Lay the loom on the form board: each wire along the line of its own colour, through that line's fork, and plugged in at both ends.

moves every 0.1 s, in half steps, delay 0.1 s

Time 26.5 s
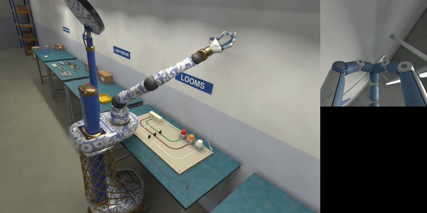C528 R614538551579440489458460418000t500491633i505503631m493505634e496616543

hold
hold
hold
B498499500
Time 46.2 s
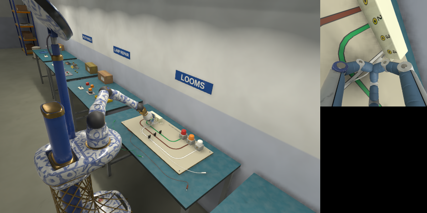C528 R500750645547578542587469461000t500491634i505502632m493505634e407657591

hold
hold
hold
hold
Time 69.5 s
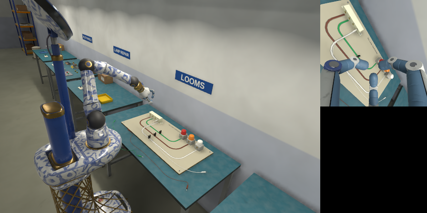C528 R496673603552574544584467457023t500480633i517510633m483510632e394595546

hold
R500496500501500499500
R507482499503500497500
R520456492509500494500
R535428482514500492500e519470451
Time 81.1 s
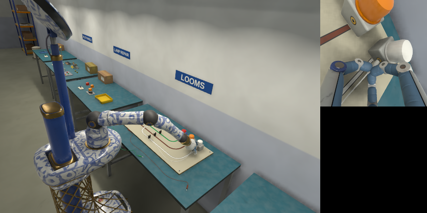C528 R588750552555571543581466453001t500488633i501501627m487503632e497654500

hold
Ri490494492
hold
hold
R520502520
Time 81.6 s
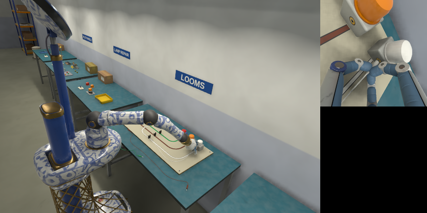C528 R589750552555572543581466453001t500488634i500500626m487502632e497654501

R522502523
R521502524
hold
hold
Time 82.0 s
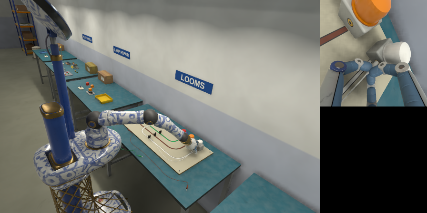C528 R590750553555572543581466453002t500488634i499500625m486502631e497654502

R506506509t500509494i495497497m513496493
R497504500t500501500i499500500m501499500
R494506500t500499500i501500500m500499500
R494504500i500499499m500499500
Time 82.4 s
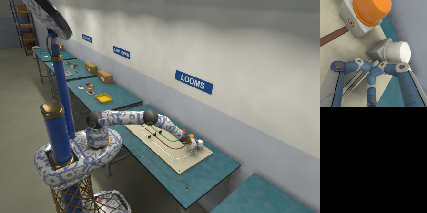C528 R589750553555571543581465453002t500488634i500501626m486502632e497654500

R492496497t500499500i501500499m500499500
R490484493t500498500m499499500
R487466490500502500500t500493500i510505502m494504500
R483454486499508501500t500494499i513507505m495506500
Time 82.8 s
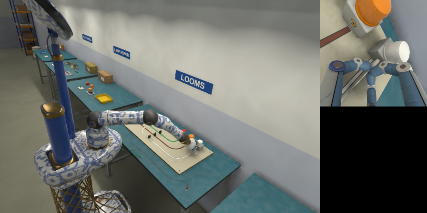C528 R587748552555571543581465453005t500486634i501501626m485502632e496652498

R483452477499520501500i513507506m498506501
R482458473497530503500i508505504
R482464465499536504500i505503502m502502500
R483470460499538504500m501501500e482450507
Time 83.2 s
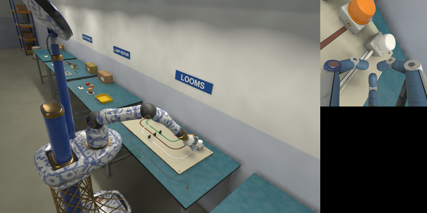C528 R583738546561572531571466439022t500480633i515509631m482509633e492638497

R485478453499540504500i502501501
R485486453497540503500
R486490452497540503500
R486494449499538504500
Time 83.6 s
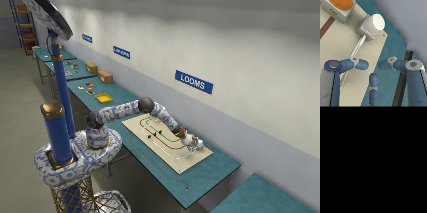C528 R581734537566574515554467423023t500480633i517509632m483510633e490632497

R489496449499538504500
R489502449499538504500
R492502449499540504500
R492504449499540504500
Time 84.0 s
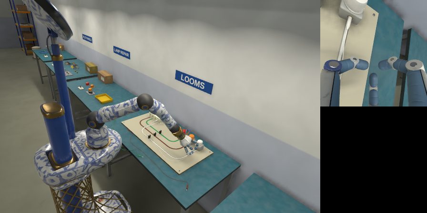C528 R578734524565576494529468410023t500480633i517509632m483510633e488628501

R492506449499538504500e503504503
R492508449500538503500e504508496
R492508446500538503500
R493506450500540503500
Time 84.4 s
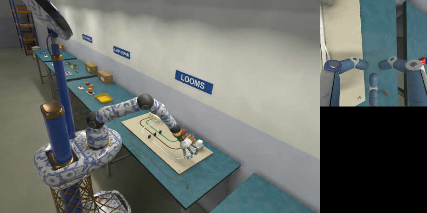C528 R576736513559577477504469405023t500480633i517509632m483510633e489629501

R493506450501540504500
R492508449501538504500
R493508448500538503500
R495508449500538503500
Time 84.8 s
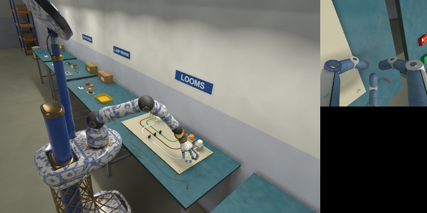C528 R575737501549579463478470407023t500480633i517509632m483510633e490632500

R493510448501540501500
R493510448503540503500
R493510448503538503500
R492514449501538501500
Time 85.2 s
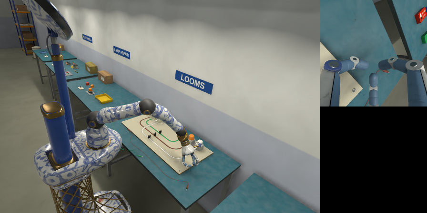C528 R573739490535581453454471416023t500480633i517509632m483510633e492637498

R492514449501538501500
R495516452501538501500
R495518452501538501500
R493522450501538501500
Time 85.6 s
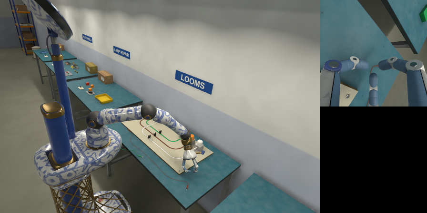C528 R571743480520582446433472432023t500480633i517509632m483510633e494645496

R493524453503538500500
R495526455503538500500
R495528460503534500500
R495528469501526501500
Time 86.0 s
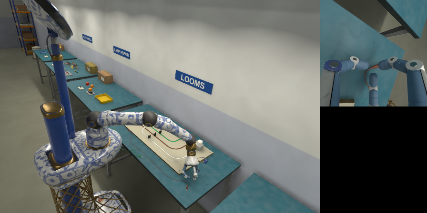C528 R569749470505584445417473451023t500480633i517509632m483510633e496656494

R495526475500518500500
R497522480
R500512489
R499504496500500500500
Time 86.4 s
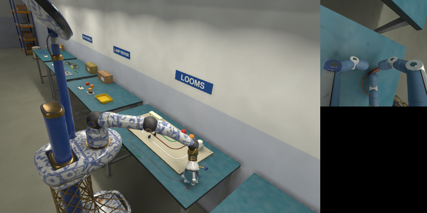C528 R569753466500584445413473458023t500480633i517509632m483510633e497662494

hold
R500498500
R500500500
R489504503500504500500
R479510504500508500500
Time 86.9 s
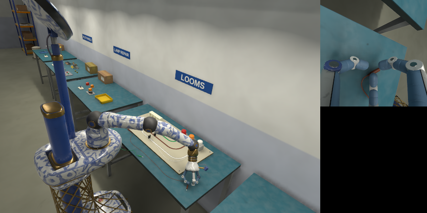C528 R568754466500584445413473459023t500480633i517509632m483510633e497662493

R473514504500508500500
R476516504500508500500
R486514503
R496514501t500503500i498499500m503499500
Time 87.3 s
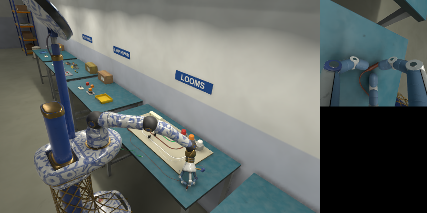C528 R563756467497584445411473463023t500480633i517509632m483510633e497660493

R499510501t500506500i496498500m505498500
R500506500
R499506499t500505500i496498500m505497500
R499506499t500504500i496498500m504497500
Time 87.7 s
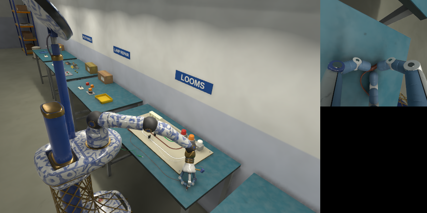C528 R563758467497584446411473463014t500486633i514508632m487508633e497662493

R497506500t500504500i496498500m504497500
R499506499t500505500i496498500m504497500
R499506499t500499500i496498500m500499500
Ri496498500
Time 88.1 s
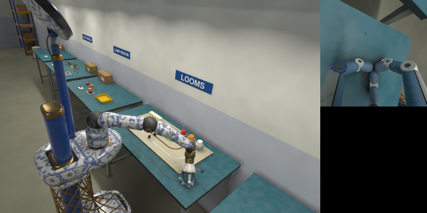C528 R563758467497584446411474463005t500490633i509505633m491506633e497662493

Rt500502499i499499499m502498498
Rt500505498i496498497m506497496
R500504500
R499498499m506496496
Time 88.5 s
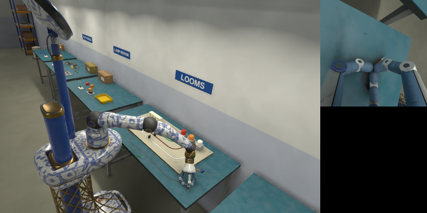C528 R563758467497584446411473463004t500490633i507504631m491506633e497662493

R499490499t500505497m506494495
R500476500t500505496m507494494
R500466500t500506496i497498499m507493494
R500474500i496498498m508493493
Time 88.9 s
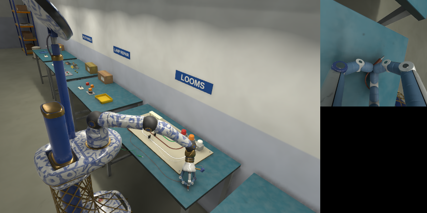C528 R563754467497584446411473463002t500490633i506504630m492506633e496658493

hold
Rt500506495
hold
R499496499i497499499m508492493
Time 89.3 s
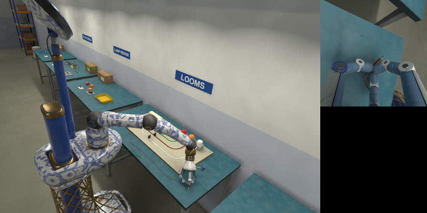C528 R563753467497584446411473463002t500490633i506503630m492506633e496658492

R496480493500494500500
R492458486500486500500
R483428474499476501500t500506496i496497497m508495494
R476406467499468501500
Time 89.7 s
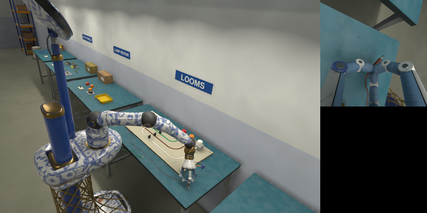C528 R561745464502584445415473455001t500491633i506503630m492505633e494647489

R473392462497464500500t500507496i495497497m509494493
R473392462499464499500t500508495i494497496m509494492
R476392462500464500500i493496495m511493491
R476392462499464501500t500509494i492495494
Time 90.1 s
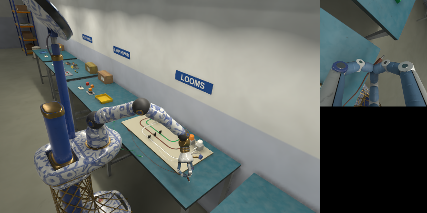C528 R557722456518583446429473435001t500491633i506503630m492506633e481622482

R476392462499464501500
R476394462499464501500
R476394459499464499500
R476394459499464499500
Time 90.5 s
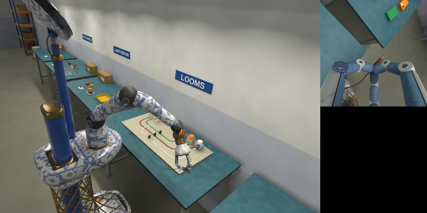C528 R552703450529582450446471421001t500491633i505503630m492506633e468609479

R476392462499464499500
R478394469500464500500
R476398490500464500500
R480412517499464499500
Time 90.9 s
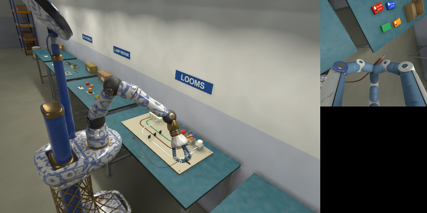C528 R547678443544581460472471409001t500491633i505503630m492506633e445595477

R490460555499464499500
R501514586500464500500
R508548599501462499500t500507495i494496496m510493492
R509560600500462497500m509493493e511504500
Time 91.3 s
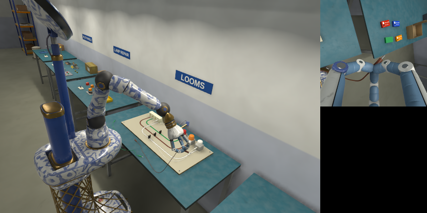C528 R546675456552580470493470405001t500491633i505503630m492506633e439591479

R511564596500462497500m510493492e520510497
R512564595501462499500t500508494i493495495m511492491
R511566596501462499500t500509494i492495494m512492490
R509564595500464497500
